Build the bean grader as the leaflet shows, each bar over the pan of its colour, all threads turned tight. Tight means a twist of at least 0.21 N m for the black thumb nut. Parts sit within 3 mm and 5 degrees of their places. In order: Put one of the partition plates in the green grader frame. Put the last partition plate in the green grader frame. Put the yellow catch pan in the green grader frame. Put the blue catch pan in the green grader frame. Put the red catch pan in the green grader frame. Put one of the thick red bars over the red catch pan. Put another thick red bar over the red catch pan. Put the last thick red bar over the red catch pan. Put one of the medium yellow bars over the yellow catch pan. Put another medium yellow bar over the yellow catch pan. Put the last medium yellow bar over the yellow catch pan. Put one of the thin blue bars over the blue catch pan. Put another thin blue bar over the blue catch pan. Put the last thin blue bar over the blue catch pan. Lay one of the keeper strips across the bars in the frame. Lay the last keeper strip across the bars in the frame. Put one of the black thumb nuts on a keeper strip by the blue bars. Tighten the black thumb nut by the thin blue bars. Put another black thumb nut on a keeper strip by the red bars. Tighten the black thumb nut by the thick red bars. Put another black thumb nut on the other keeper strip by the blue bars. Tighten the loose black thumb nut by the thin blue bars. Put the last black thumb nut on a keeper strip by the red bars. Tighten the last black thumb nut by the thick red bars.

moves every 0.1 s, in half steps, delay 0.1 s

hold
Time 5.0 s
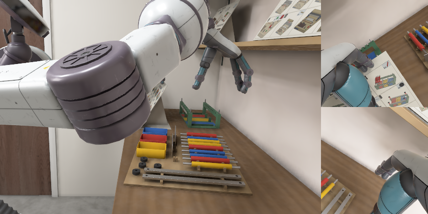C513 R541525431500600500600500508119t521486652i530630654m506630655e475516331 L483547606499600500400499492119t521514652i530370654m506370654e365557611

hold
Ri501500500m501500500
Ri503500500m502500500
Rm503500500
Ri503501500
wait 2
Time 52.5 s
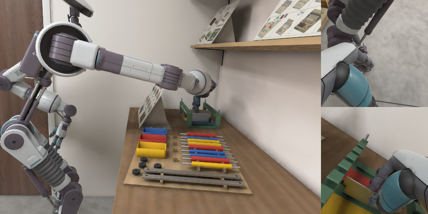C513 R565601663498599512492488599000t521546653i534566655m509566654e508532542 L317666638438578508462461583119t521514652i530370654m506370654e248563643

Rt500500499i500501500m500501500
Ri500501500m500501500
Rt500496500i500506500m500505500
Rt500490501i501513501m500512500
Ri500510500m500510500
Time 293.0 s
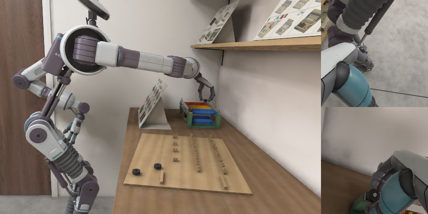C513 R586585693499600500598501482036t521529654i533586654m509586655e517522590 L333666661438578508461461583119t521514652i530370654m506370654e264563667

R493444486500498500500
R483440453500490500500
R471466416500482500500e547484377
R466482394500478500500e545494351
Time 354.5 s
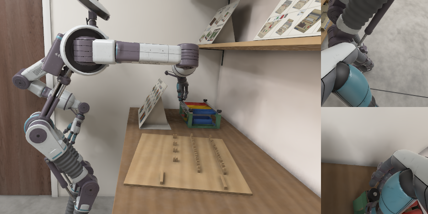C513 R540585689501600499545500590036t521530653i534586654m509586654e529507553 L333666661438578508461461583119t521514652i530370654m506370654e264563667

R502500500500438502500e500520496
R504500500500440502500
R502500502500438502500
R502500500500438502500
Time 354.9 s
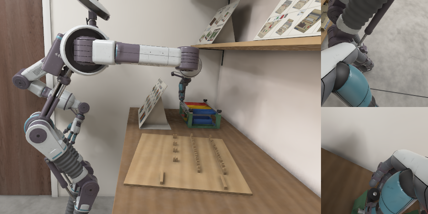C513 R541585689501600500502500600036t521530653i534586654m509586654e529511552 L333666661438578508461461583119t521514652i530370654m506370654e264563667

R502500500500438502500
R502500502500436502500e489536545
R500502502500436502500
R500500502500442502500
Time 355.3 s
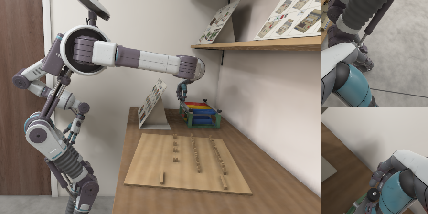C513 R541585688501600501459499591036t521530653i534586654m509586654e528521558 L333666661438578508461460583119t521514652i530370654m506370654e264563667

R498500502498464502500
hold
hold
R500500498
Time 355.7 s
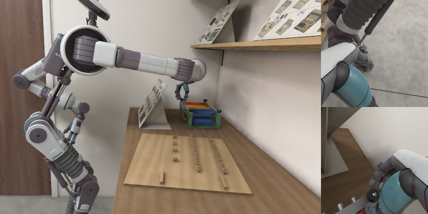C513 R541585689500600501436499576036t521530653i534586654m509586654e526524566 L333666661438578508461461583119t521514652i530370654m506370654e264563667

Rt500502500i500499500m500498500
Rt500505500i500496500m500495500
Rt500509500i500492500m500491500
Rt500504500i500491500m500495500
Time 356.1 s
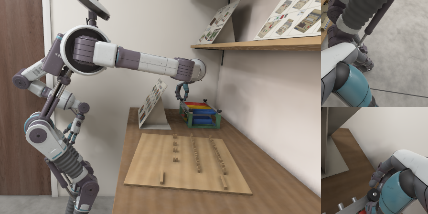C513 R541585689500600501436499577028t521534653i534583654m509582654e526524567 L333666661438578508461461583119t521514652i530370654m506370654e264563667

Rt500504500i500496500m500495500
Rt500500499i500501500m500499500
Rt501511497i499497499m500494498
Rt502521494i498491497m499490496
Rt502521494
Rm499490496
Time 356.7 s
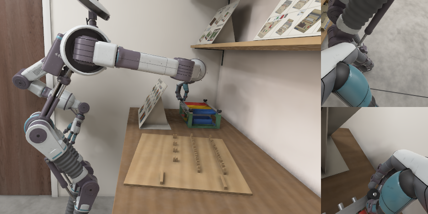C513 R541585689500600501436499577020t521538653i534578654m509578654e526524566 L333666661438578508461461583119t521514652i530370654m506370654e264563667

Ri499491497
hold
Ri499491498
R500500500500506498500
R500500500500530498500e508486467
R500500500500554500500
R500500500502566500500e514468439
